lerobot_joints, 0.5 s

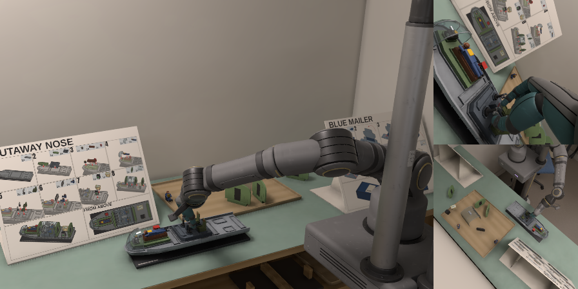R joints -103 66 -55 77 3 50 63, 357 422 84, 11 -30 -95, 99 5 10, 12, tips 13 22 104, 13 57 105, 6 36 61. Torso joints 577. Base. Camera -670 864 710, 84 -42 -34, -44 -90 2
{"j1.pos": -102.8, "j2.pos": 65.6, "j3.pos": -54.9, "j4.pos": 77.1, "j5.pos": 3.2, "j6.pos": 50.3, "j7.pos": 62.6, "grip.pos": 15, "thumb_x.pos": 13.1, "thumb_y.pos": 22.0, "thumb_z.pos": 104.0, "index_x.pos": 13.1, "index_y.pos": 57.2, "index_z.pos": 105.5, "middle_x.pos": 5.6, "middle_y.pos": 36.4, "middle_z.pos": 61.3, "t1.pos": 576.9, "forward.pos": 0.0, "left.pos": 0.0, "turn_left.pos": 0.0}

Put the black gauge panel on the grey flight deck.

{"j1.pos": -96.0, "j2.pos": 55.6, "j3.pos": -53.7, "j4.pos": 87.2, "j5.pos": 1.7, "j6.pos": 34.9, "j7.pos": 49.9, "grip.pos": 12, "thumb_x.pos": 13.0, "thumb_y.pos": 23.9, "thumb_z.pos": 104.1, "index_x.pos": 13.1, "index_y.pos": 54.2, "index_z.pos": 104.5, "middle_x.pos": 5.6, "middle_y.pos": 36.4, "middle_z.pos": 62.1, "t1.pos": 576.9, "forward.pos": 0.0, "left.pos": 0.1, "turn_left.pos": 0.0}
